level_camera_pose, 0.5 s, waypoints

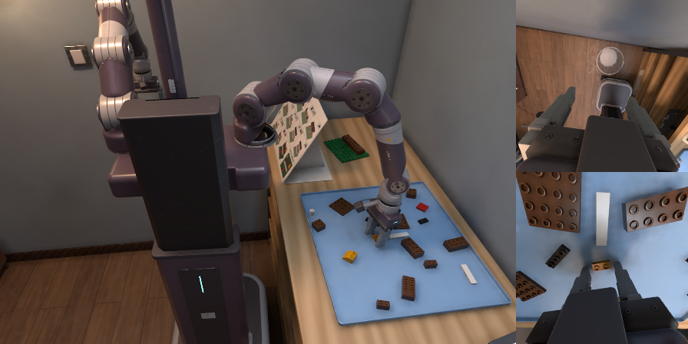R 330 866 764, -12 99 -4, 35 1 -94, 44. L -460 689 1329, 0 100 0, 100 0 4, 94. Base. Camera 886, -2 62 79, 100 4 0
R583717441488599496535501406044 L385672582500600500600500504094 B500500500

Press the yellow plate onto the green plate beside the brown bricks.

R582717441489599496535500406009
